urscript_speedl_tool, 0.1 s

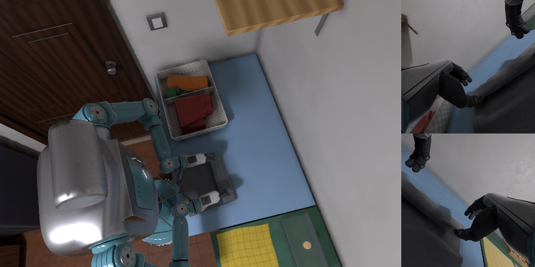R 10 1175 148, 48 86 16, 82 -51 27, 40, tips 15 19 124, 21 74 125, 4 75 125. L -47 1175 317, 48 86 16, -82 50 -28, 40, tips 15 -19 124, 21 -74 126, 4 -74 126. Base. Camera 2044, -7 93 37, 100 7 0

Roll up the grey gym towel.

speedl(in_tool([-0.001, 0.031, 0.008, 0.59, 0.00, -0.01]), a=5) # right
rq_move(148) # right
set_thumb([0.000, 0.000, 0.000]) # right
set_index([0.000, 0.000, 0.000]) # right
set_middle([0.000, 0.000, 0.000]) # right
speedl(in_tool([0.001, -0.028, 0.004, -0.58, -0.01, 0.00]), a=5) # left
rq_move(148) # left
set_thumb([0.000, 0.000, 0.000]) # left
set_index([0.000, 0.000, 0.000]) # left
set_middle([0.000, 0.000, 0.000]) # left
set_base([0.000, 0.000, 0.00])
